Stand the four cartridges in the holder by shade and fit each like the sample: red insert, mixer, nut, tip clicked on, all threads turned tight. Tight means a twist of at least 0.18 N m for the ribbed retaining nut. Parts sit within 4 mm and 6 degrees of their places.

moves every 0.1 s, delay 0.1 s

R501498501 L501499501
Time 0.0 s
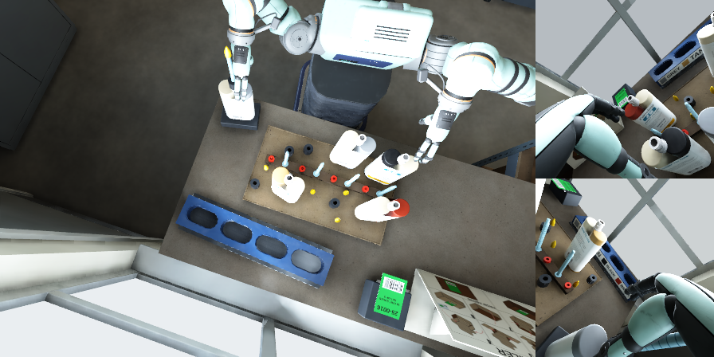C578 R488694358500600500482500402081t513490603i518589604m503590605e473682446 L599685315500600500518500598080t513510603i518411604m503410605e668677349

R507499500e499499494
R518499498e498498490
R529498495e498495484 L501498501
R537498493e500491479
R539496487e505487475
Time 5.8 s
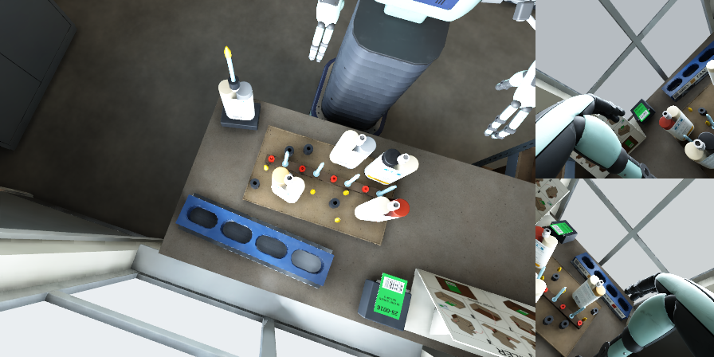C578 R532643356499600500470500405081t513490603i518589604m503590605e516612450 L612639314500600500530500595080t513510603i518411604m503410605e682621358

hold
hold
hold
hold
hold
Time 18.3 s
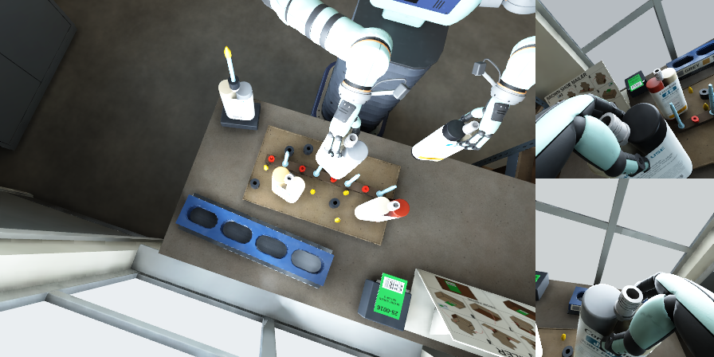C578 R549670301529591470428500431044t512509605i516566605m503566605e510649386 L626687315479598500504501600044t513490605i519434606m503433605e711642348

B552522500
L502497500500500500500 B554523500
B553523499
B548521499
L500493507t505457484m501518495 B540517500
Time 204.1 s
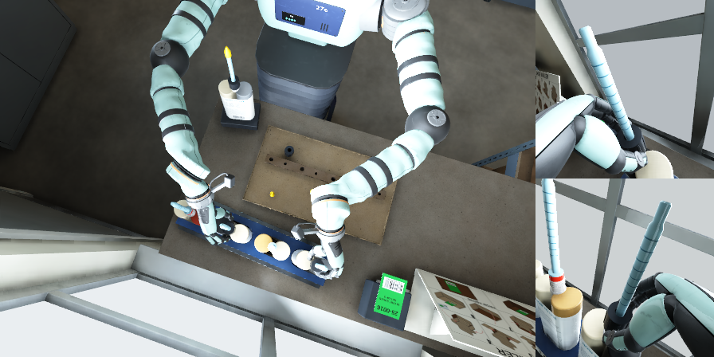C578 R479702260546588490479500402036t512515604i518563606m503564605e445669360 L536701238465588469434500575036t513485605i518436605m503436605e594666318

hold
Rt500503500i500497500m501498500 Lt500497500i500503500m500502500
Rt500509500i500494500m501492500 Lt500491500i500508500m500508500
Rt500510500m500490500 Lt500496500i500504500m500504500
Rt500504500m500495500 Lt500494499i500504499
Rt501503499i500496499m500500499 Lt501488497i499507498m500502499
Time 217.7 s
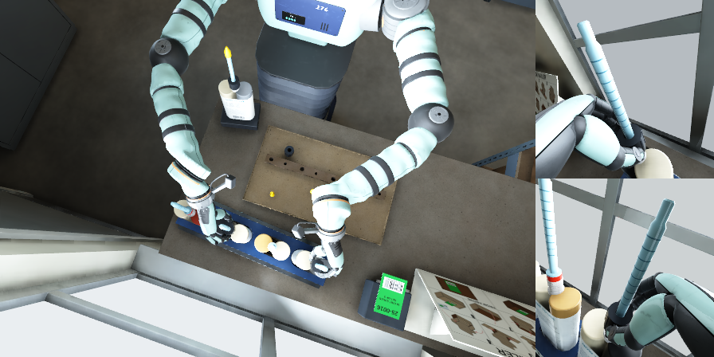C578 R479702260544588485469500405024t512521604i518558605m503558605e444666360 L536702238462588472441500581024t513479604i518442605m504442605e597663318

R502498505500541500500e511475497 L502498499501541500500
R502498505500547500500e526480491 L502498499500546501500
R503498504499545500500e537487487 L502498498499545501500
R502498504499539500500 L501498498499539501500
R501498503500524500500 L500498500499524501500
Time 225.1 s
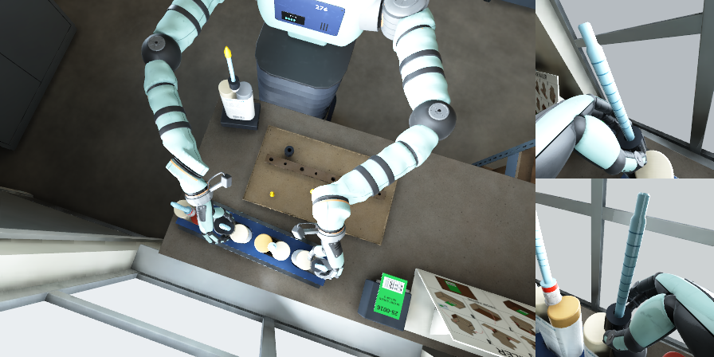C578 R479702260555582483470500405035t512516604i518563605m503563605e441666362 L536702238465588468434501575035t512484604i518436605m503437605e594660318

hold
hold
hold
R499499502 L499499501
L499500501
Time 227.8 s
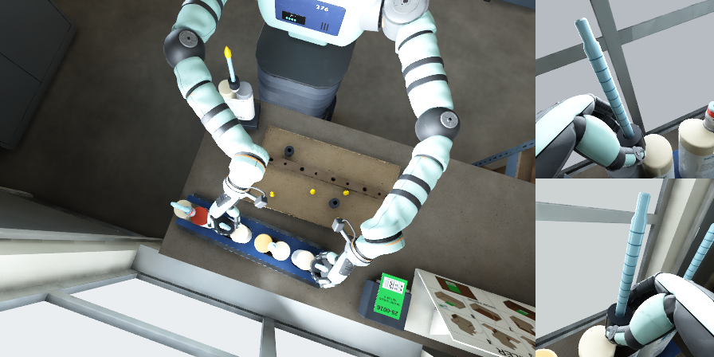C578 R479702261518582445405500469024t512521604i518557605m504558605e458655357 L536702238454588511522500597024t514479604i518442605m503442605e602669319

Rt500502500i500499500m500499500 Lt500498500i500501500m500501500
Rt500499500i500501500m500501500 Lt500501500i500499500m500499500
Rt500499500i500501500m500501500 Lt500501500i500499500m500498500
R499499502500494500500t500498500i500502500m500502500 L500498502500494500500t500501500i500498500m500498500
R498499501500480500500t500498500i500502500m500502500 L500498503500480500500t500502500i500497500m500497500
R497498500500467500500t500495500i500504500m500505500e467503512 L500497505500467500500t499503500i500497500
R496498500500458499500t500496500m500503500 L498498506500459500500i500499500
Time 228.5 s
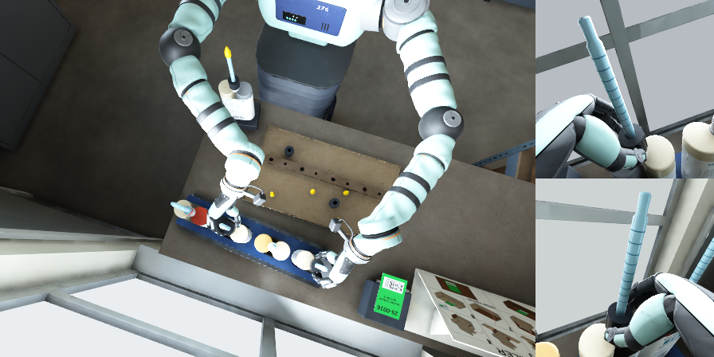C578 R480702260528582450413500451031t512518605i518561606m504562606e449655359 L536703238453588501502499600031t514483605i518438605m503439605e605665319

R495499500501454499500m500501500 L497498505500455500500m500499500
R496498498500456499500 L498497504499456500500i500499500m500499500
R497497498498464499500 L499497503499463500500e467491498
R498497499498480499500 L500498502500480500500
R500497501499493499500i500499500 Lm500499501
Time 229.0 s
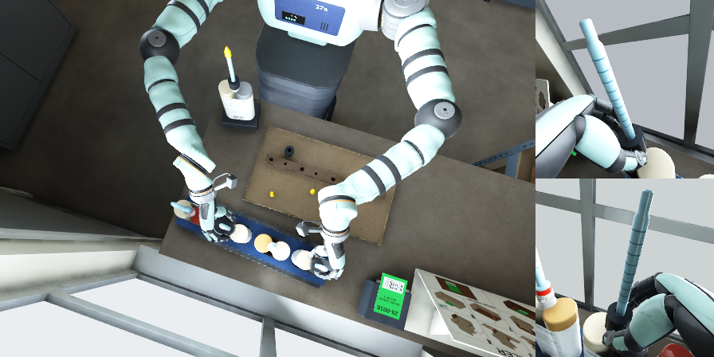C578 R479702260554582482468500405037t512515605i518564606m504564606e441665362 L536702238464588469435500576034t513484605i518437605m503437605e594659318

L501498503500499500500
R502498503
hold
Rt501505500i500495500m500495500 Lt500496500i500504500m500505500
Rt501510500i500493500m500490500 Lt500495500i500509500m500510500
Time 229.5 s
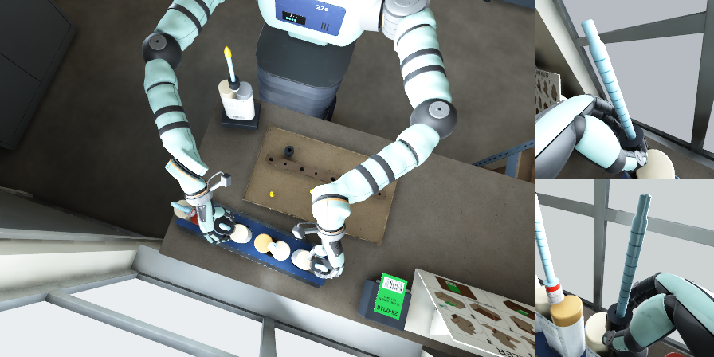C578 R479702260555582483471500404036t512515605i518563606m504564606e441666362 L536702238465588468433500575035t513484605i518437605m503436606e593658318

R500499502500501500500t500510500i500493500m500494500 Lt499495500i500510500m500506500
R501498502t500500499m500496500 Lt499500500i500505500m500506499
Rt500506498i499494498m500497498 Lt500494499i499502499m501502499
Rt501513496i499490497m500495497 Lt501486497i499506498m501504498
R500498503500505501500t502521494i499488496m500494497 L500498502500505500500t502479494i499510496m501506497
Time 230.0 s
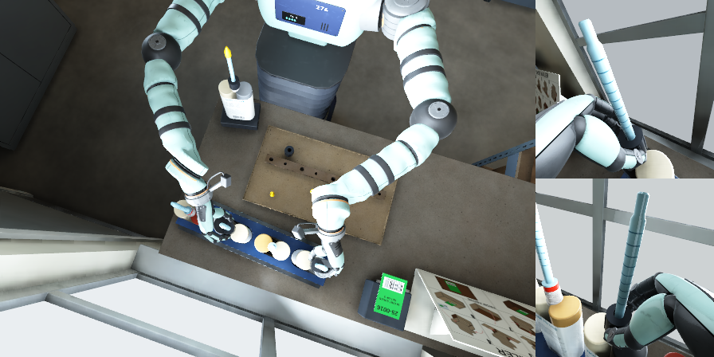C578 R479702260555582483470500405026t512518604i518557606m504558606e441666362 L536702238465588468433500575026t513482605i518443606m503443606e594658318

R501498504500518501500t502516496i500491497m500495498 L501498501500519500500
R502498506500531500500t502513497i500492498m500496499 L502499500500532500500i500512496m500508497
R503499506500540500500t502515497i499491498m500495499 L503499499501540500500m500508498
R503498505500544500500t502517496i499489497e531482488 L502498498500544500500t500481495
R502498503499544500500t502518495i499487496m501493498e541490484 L501498497499543500500
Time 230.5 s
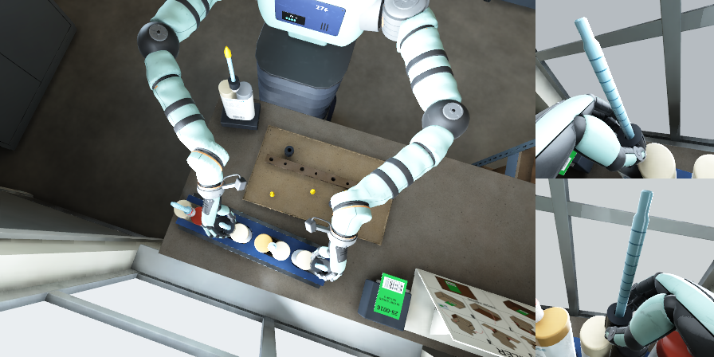C578 R479702261543582463434501425025t513520604i518557606m503558605e443656362 L536702238456589487470499595024t514479604i518443605m503443605e603661319

R502498503499539500500 L500498498499538501500
R502498503500524500500 L500498500499523501500
L500498502500508501500
L500498503500502500500
Rt502512497i499491497m500495498
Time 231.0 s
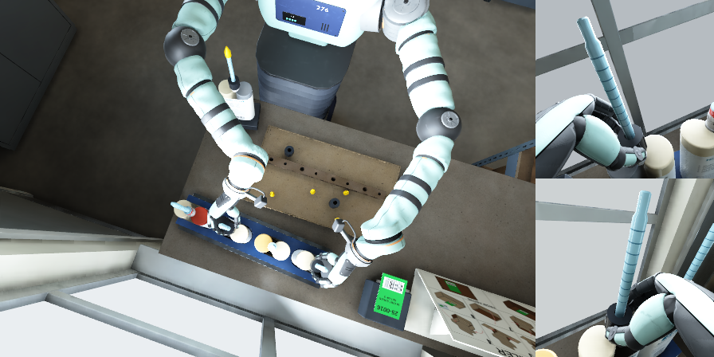C578 R479702260518582445405500469024t512521604i518557606m504558605e458653357 L536702237454588511522500597024t514480605i519443605m503444605e602668319

hold
hold
Rt502513497i499491498
R500497503 L500498502
hold
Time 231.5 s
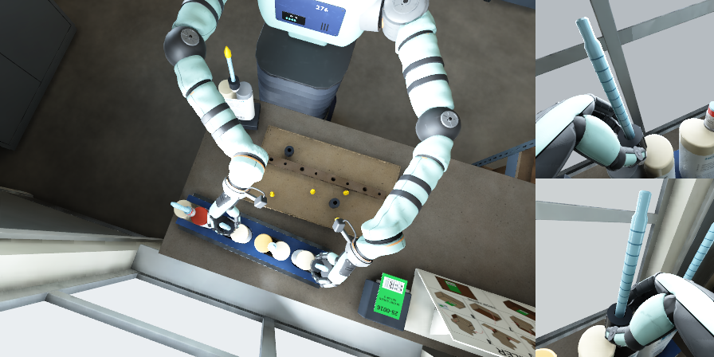C578 R479702261518582445405500469025t512520604i518557605m503558605e458653357 L536702237454588511523500597024t514480605i519443605m503444605e601669319

hold
Rt502510498i500493498m500496499 Lt499485496i499508498m500505498
Rt501503500i500498500m500499500 L500498502500499500500t500495499i500503500m500502500
Rt500499500i500501500m500501500 Lt500501500i500499500m500499500
R500497502500497500500t500499500i500501500m500501500 L501498503500497500500t500501500i500499500m500499500
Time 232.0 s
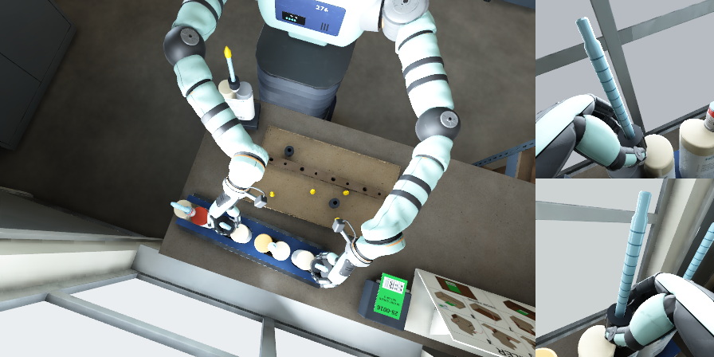C578 R479702261518582445405500469026t512519605i518558606m503558606e458653357 L536702237454588510522500598025t515481605i519443605m503443606e601668319

R499498501500484500500t500498500i500502500m500502500 L501498503500485500500t500501500i500498500m500498500
R497499501500470500500t500498500i500502500m500502500 L500498504500471500500t500502500i500498500m500498500
R496499501500460500500t500496500i500505500m500504500e464508513 L498498507500461500500t499504500i500495500m500494500
R496499500500455499500 L497498507500455500500
R497498499500456499500t501498500i500502500 L498498504499455500500t499502499i499498500
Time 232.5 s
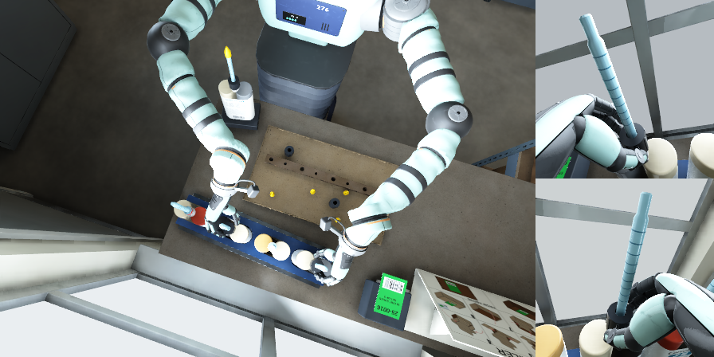C578 R480702261541583461430500428034t512516605i518563606m503563606e443656362 L536702238454588489475499597034t514485605i519438605m503438606e602660319

R497498498499460500500 L498498503499460500500t499500499
R498498499498475499500 L498498502500475500500t499499500
R500499501499490499500 L499499502500490499500
hold
L502497503500500500500
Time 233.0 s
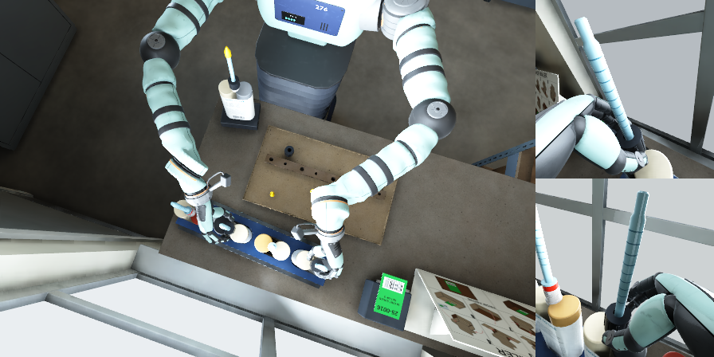C578 R479702260555582483471500404037t513515605i518564606m503564606e441664362 L536702238465588468433501574036t513485605i518437605m503436606e593658318

hold
Rt500503500i500496500m500497500 Lt499497500i500502501m500503500
Rt500509500i500493500m500491500 Lt499492500i500507501m500509500
R500498502500501500500t500508500i500492499m500494499 Lt500496500i500504500m500504500
R500498502t500505500i500492499m500494499 L500499502500501500500t501492499i500504499m500502499
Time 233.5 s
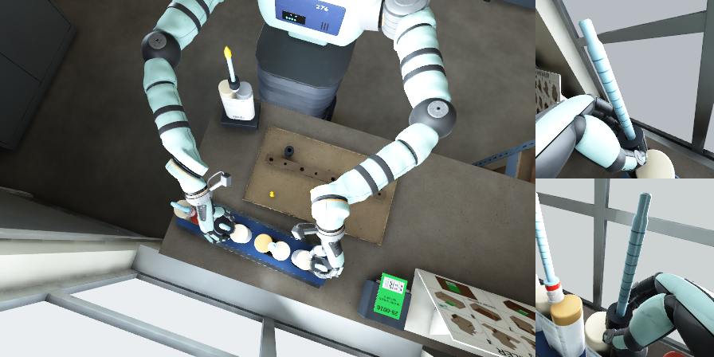C578 R479702260555582483471500404027t513520605i518560606m503559606e441664362 L536702238465588468433501574027t512481605i518441606m503441606e593658319

Rt500503499i499495499m500498499 Lt501486496i500507497m500502498
Rt501511497i499492498m501496499 Lt502481495i500511497m500505498
R501498502500502500500t502519494i499488496m501495498 L501498501500501500500
R501498503500514500500t502520494i499487496m500494498 L501498500500513500500t501482495i499513497m500506499
R502498505500528500500 L502498500500528500500
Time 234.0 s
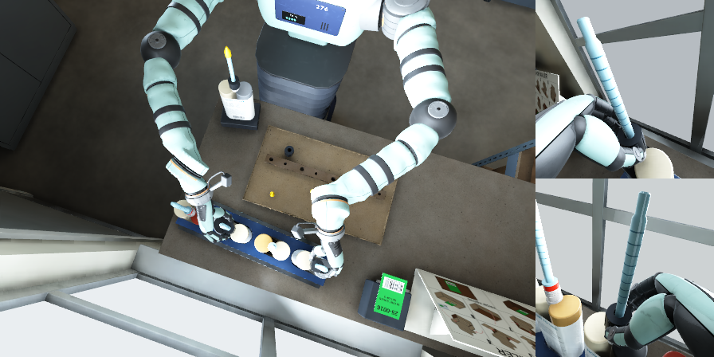C578 R479702260554582481466500406024t513521604i518558606m504558605e441662362 L536702238464588470436500577024t513479604i518442605m503442605e596659319

R504499506500538500500t502518495 L503499500501539500500e525508502
R504499505500543500500e530477489 L502499499501544500500m501505498
R503498503499544500500 L501499498499544501500
R503498502499542500500 L500498497499541501500
R503498502500529500500 L500498499499528501500
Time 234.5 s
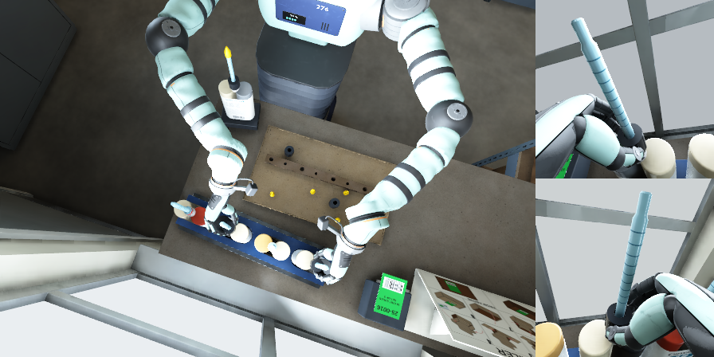C578 R479702261528582449412500452024t512521604i517558606m503558605e455651358 L536702238454589503505499600023t513479604i518442605m503443605e603666319

R502498503500512500500 L500498501499512501500
hold
L499498503
R500498502t503516495m501494498 Lt500483495i500511497
Rt501507498i500494499m500497499 Lt500492498i500505499m500502499
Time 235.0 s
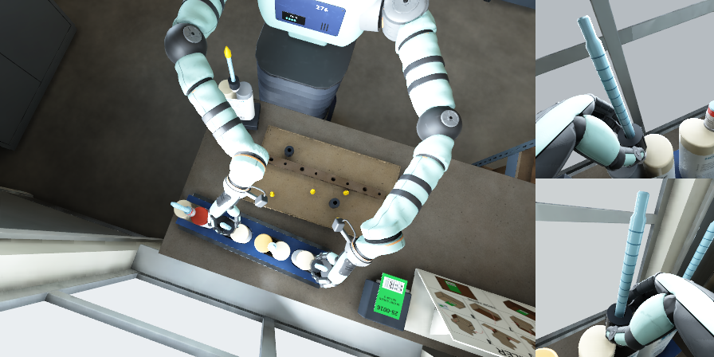C578 R480702261518581445405500469024t512521604i517558606m503558605e459651357 L536703238454588510522500597023t513479605i518442605m504443605e602668319

Rt500499500i500501500m500501500 Lt500501500i499500500m500499500
Lt500501500i500499500
R500498502501499500500t500499500i500502500m500502500 L500498502500499500500t500501500i500498500m500498500
R499498501501489500500t500498500i500502500m500502500 L500498503500489500500t500501500i500498500m500497500
R497499501500474500500t500496500i500503500m500504500 L500498504500474500500t500503500i500496500m500496500
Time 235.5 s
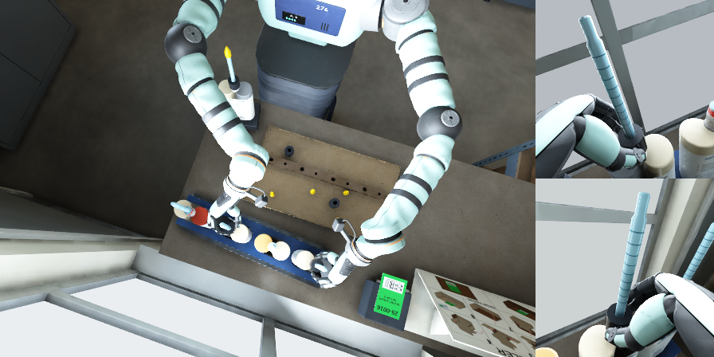C578 R480702261518582446405500468028t512519604i518560606m503560606e459651357 L536703238454588510522500598028t513481605i518440606m503442605e602668319

R496499501500463500500t501496500i500504499m500504499 L499498506500464500500t500504500
R495499501500457499500i500502499m501503499e465513512 L497498506500458500500m500497501
R495499500500457499500i500501500m501501500 L498498504500456500500
R496497498499460499500m501499500 L499498503500459500500t499500500m500499500
R497497498499468499500 L499498503500468500500
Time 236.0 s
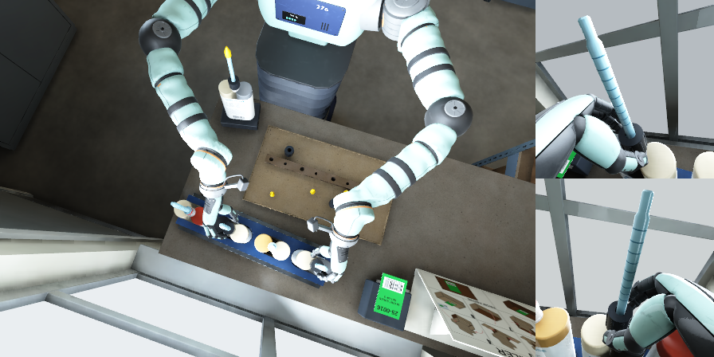C578 R479703261547583469444501417037t512515604i518564605m503565605e443655362 L536702238457588480457500591036t513485605i518436606m503437605e600658319

R499498500499483499500i500499500m500499500 L500498502500484499500
L501498502500495499500
hold
hold
R500499502
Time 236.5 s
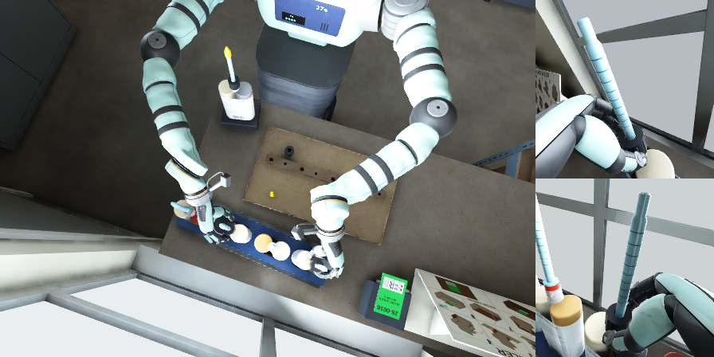C578 R479702260555582483471500404036t513515604i518563605m504563605e441663362 L536702238465588468433500574036t512485605i518436606m503437605e593657319

hold
R500500501
R500500501
hold
hold
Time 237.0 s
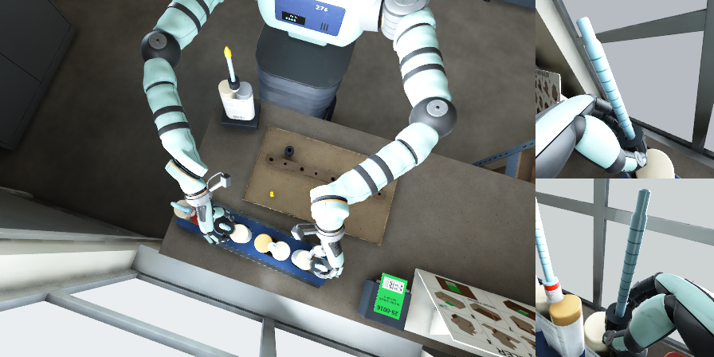C578 R479703260555582483471500404036t513515604i518563605m504563605e441664362 L536702238465588469433500574036t512485605i518436606m503437605e593657319

Rt500502500i500497500m500498500 Lt500497500i500503500m500502500
R500498502500501500500t500508500i500492500m500493500 L500499501500501500500t500494500i500509500m500507500
Rt500504500i500496500m500497500 Li500506500m500510500
Rt500506499i500496499 Lt500495500i500506500m500505500
Rt501512497i500493498m500498499 Lt500500499i500501499m500502500
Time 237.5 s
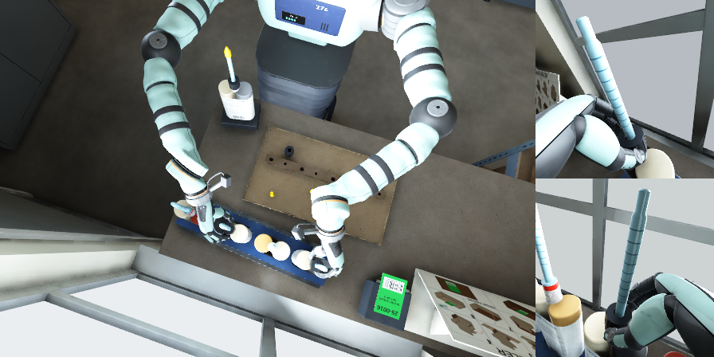C578 R479703260555582483470500405028t513519604i518559605m504559605e441664362 L536702238465588469434500575026t512482605i518442606m503444605e593657319

R501498502499503500500t502518495i500489497m500495498 L500498502500502500500t501492498i500506498m500501499
R501499503500515500500 L501498501500515500500t501484496i499510497m500503498
R502499505501529500500t502517496i499488497m500495499 L501498500500530500500t502479494i499514496m500506498e524505502
R503499506500538501500m500494499 L502499500500539501500
R503498505499542500500 L502499499500542501500
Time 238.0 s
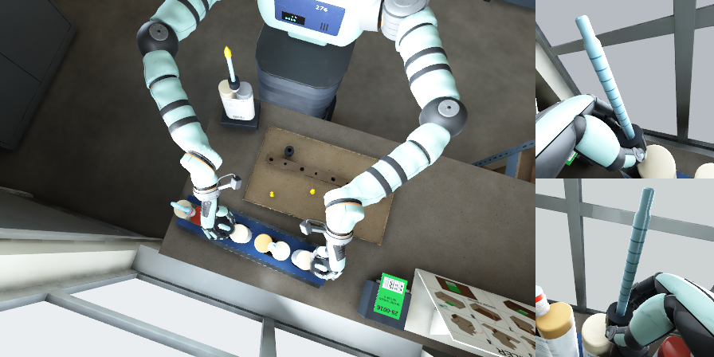C578 R479703261545582465437500422024t513521604i518558605m504559605e444653362 L536703238456589485466500594023t513479604i518442605m503444605e602659319

R502498504499543500500i499487496e539487487 L502498498500542500500t501482495
R502498503500541500500e547496484 L500498497499540500500
R502498503500529500500 L500498499499528501500
L500498501500512501500
R500498504500503500500t502514497i500491498m500496499
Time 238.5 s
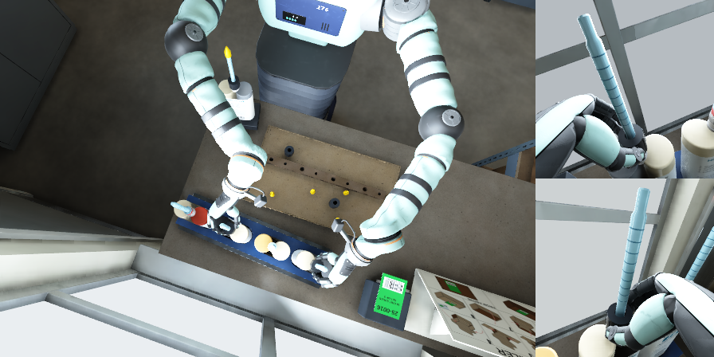C578 R479703261518582445405500469024t512521604i517558605m503558605e460649357 L536703237454588511522500597023t513480604i518443605m503444605e601667319

Rt501512497i500492498m500497499
L500498503
hold
hold
hold
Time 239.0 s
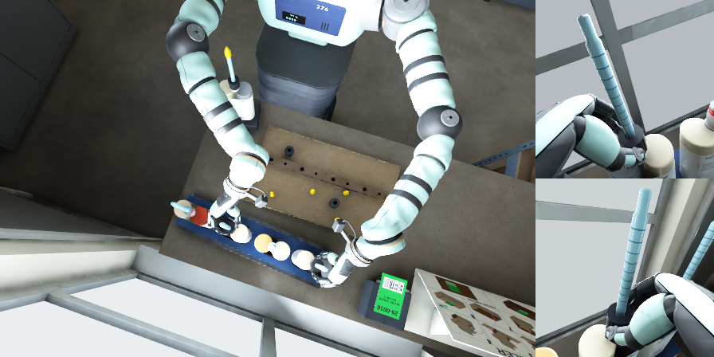C578 R480703261518582445405500469025t512521604i518558605m503559605e461649357 L536703237454588511523500597023t513480604i518443605m503444605e601667319

R499498502
hold
R499497503
hold
hold
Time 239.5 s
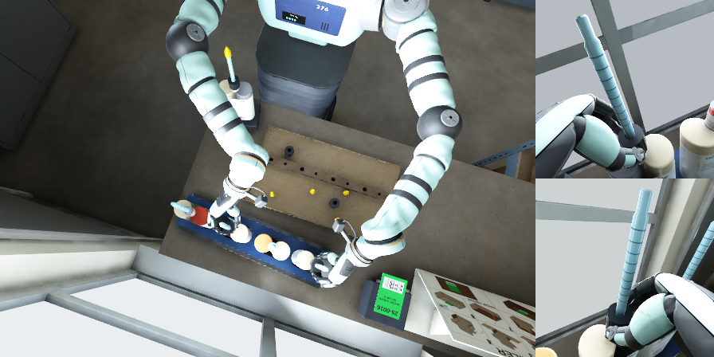C578 R479703261518582445405500469025t512521604i518558605m503559605e461649357 L536703237454588511522500597023t513480604i518443605m503444605e601667319

R499498502t501511497i500492498 Lt499483495i500512497
Rt501505499i500497499m500498499 Lt500492498i500506499m500502499
Rt500499500i500501500m500501500 Lt500501500i499500500m500499500
R499498502500497500500 L500498502500497500500i500499500
R498498502500484500500t500499500i500502500m500502500 L500498503500484500500t500501500i500498500m500498500
R497498501500470500500t500498500i500502500m500503500 L499498505500470500500t500502500i500498500m500497500
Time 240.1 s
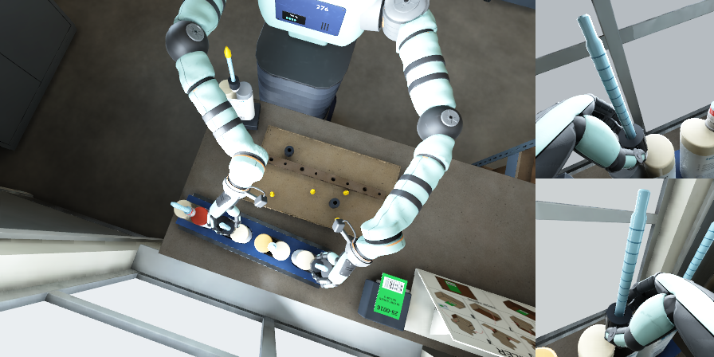C578 R479703261519582446405500467028t512519604i518559605m503560605e460649357 L536703237454588510521500598027t513482605i517441606m503443605e602667319

R496498500500461499500t500496500i500503500m500504500 L497498507500462500500t500503500i500496500m500496500
R496499500501457499500t500497500m500502500 L497498506500458500500t500504500i500496500m500495500
R497498499500457500500t500498500 L498498504499457500500t500502500
R498497497499460500500 L498497503499460500500
R498497498498473499500 L499497503500473500500
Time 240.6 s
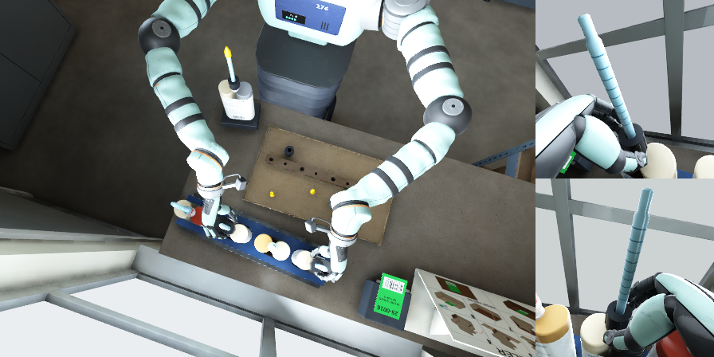C578 R479703261550583475455500411035t512516604i518563605m503563605e442659362 L536703238460588475447500585036t513485605i518437606m503437605e596656319

R500498501499489498500 L499498503500488500500
hold
hold
hold
Rt501499500 L500499501
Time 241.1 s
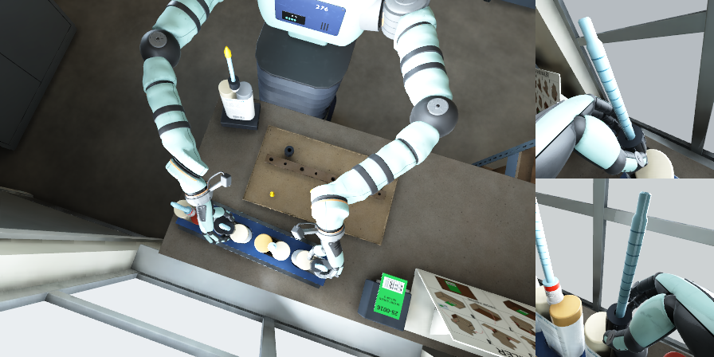C578 R479702260555582483470500405035t512516604i518563605m503563605e441663362 L536702238465588468433500574036t513485605i518436606m503437605e593656319

hold
R500499501
hold
hold
Rt500501500i500499500m500499500 Lt500498500i500502500m500501500
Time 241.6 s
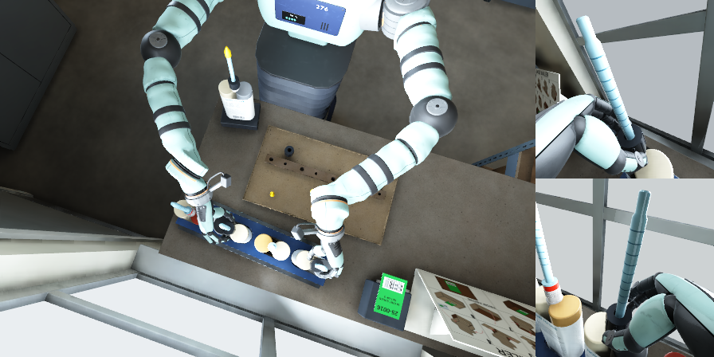C578 R479702260555582483470500405036t513515604i518563605m503563605e441663362 L536702238465588468433500574036t513485605i518436606m503437605e592656319

Rt500507500i500493500m500494500 L500498502500501500500t500492500i500506500m500506500
Rt500509500i500492500m500492500 Lt500489500m500510500
Rt500505499i500497499m500498499 Lt500495500i500506500m500505500
Rt501511497i499494498m500498499 Lt500499500i500502500m501500500
R501499503500503500500t501518495i499489497m501495498 L501499501500502500500t500492498i500506498m501502499
R501499504500516501500 L501499501500515500500t501484495i499510497m500504498e511501500
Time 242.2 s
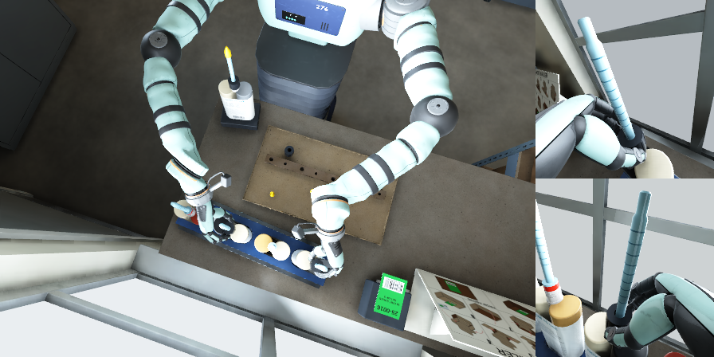C578 R479702260555582483470500405026t513520604i518558605m503559605e441663362 L536702238465588468434500575026t513481605i518441606m503442606e593656319

R502499505500529501500t501517495i500488497m500493498e512465498 L501499500500530500500t501482495i499511497m500505498
R503499505500537500500 L502499499501539500500t501482495i499512497m500506498
R503499504500542499500 L503499499500542500500t501482494i500513496
R502498504499543500500 L502498498499542500500
R502498504499541500500 L500498498499540500500
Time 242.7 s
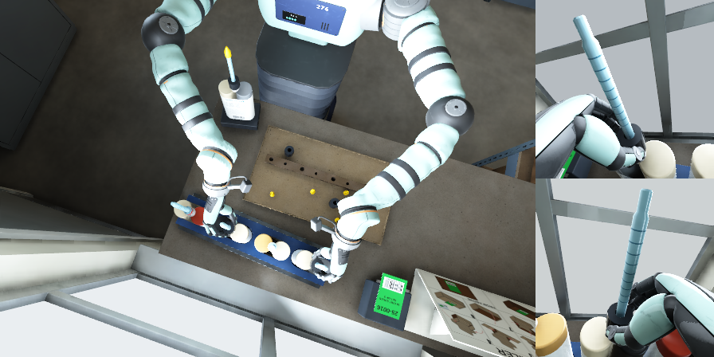C578 R479703261539582458426500433024t513522604i519558605m503559605e449649361 L536703238454589492482499598024t514479604i518442605m503443605e603659320

R502498503500529500500 L500498499499528501500
L500498501499512501500
R500498504500503500500 L499498503500503500500
hold
Lt499485496i499509498m501504499
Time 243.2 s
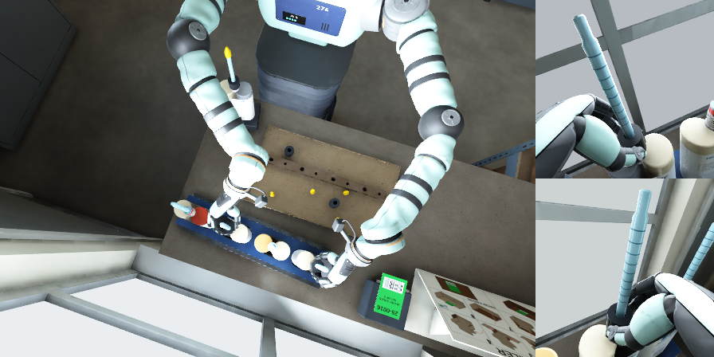C578 R479703261518582445405500469024t512522604i519557605m503559605e461648357 L536703238455589511523500597023t514479604i518443605m503443605e602666319

Lt499487497i499508498m501503499
hold
hold
R499498502
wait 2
Rt503515496i499490497m501494498 Lt499488497i499508498
Rt501507499i499495499m500497500 Lt500495499i500503499m500501500
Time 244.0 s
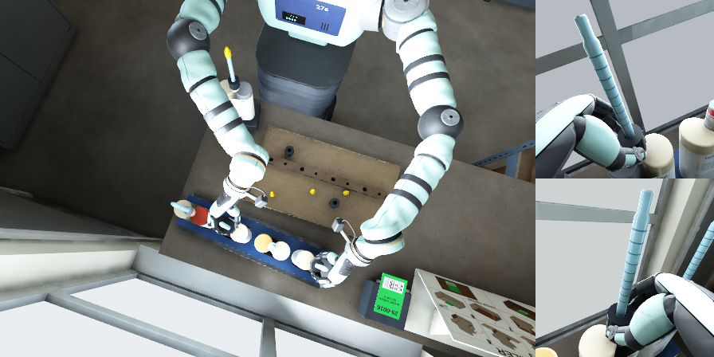C578 R480703261518582445405500469024t513522604i518557605m503559605e461648357 L536703238455588511522500597024t514480604i518442605m504443605e602666319

Rt499500500i500501500m499500500 Lt500501500i500499500m500499500
R499498502500497500500t500499500m500501500 L500498502500497500500t500501500i500499500
R498498502500484500500t500499500i500502500m500502500e483498505 L500498503500484500500t500502500i500499500m500498500
R497498501500471500500t500498500i500502500m500503500 L500498504500470500500t500502500i500498500m500498500
R496498501501462499500t500497500i500503500m500504500 L499498506500463500500t500503500i500496500m500496500
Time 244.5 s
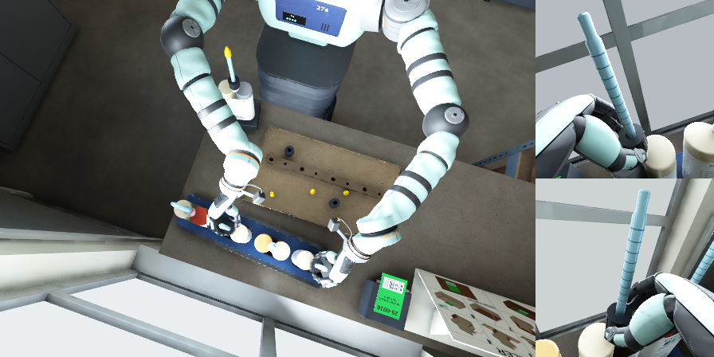C578 R480703261529582451414500448029t513519604i518561605m503561605e454647359 L537703238453589500499500600029t514483605i518440605m504440605e604662319

R496499500501458499500 L497497506500459500500t500503500
R497499499500458499500m500500499 L498497504499458500500t499502500
R498497498499460500500m500499500 L499498503499460500500m500499500e464489498
R498498499498472499500t500499500e492540498 L499498503500471500500m500499500
R499499501499487499500 L499498503500487500500
